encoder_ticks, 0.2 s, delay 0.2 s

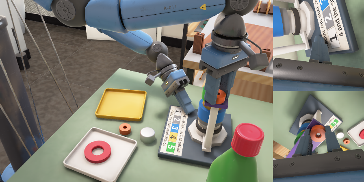R joints -4 46 56 0 -102 -134, 681 -167 1054, 0 0 -100, -66 -75 -1, 33. L joints -14 14 58 54 -30 24, 617 -16 876, 61 -58 -54, -39 37 -84, 0. Torso joints 806. Base. Camera 644 -693 1418, -23 78 -58, 96 28 -1
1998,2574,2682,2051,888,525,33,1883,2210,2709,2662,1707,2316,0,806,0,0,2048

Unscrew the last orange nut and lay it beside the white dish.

1999,2590,2649,2050,898,141,48,1881,2222,2676,2659,1714,2312,0,805,0,0,2048
